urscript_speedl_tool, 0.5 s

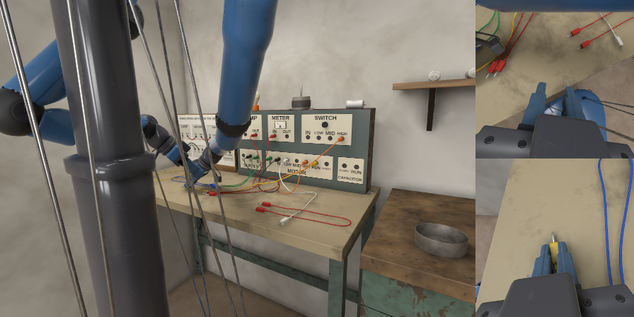R -228 346 1082, -62 74 25, 38 0 93, 12. L -145 232 855, 63 75 21, 31 0 -95, 27. Base. Camera 373, -1 22 98, 100 5 0

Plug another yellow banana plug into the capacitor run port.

speedl(in_tool([0.020, -0.004, -0.178, -0.13, 0.04, 0.14]), a=5) # right
rq_move(255) # right
speedl(in_tool([0.000, 0.000, 0.000, 0.00, 0.00, 0.00]), a=5) # left
rq_move(183) # left
set_base([0.000, 0.000, 0.000])
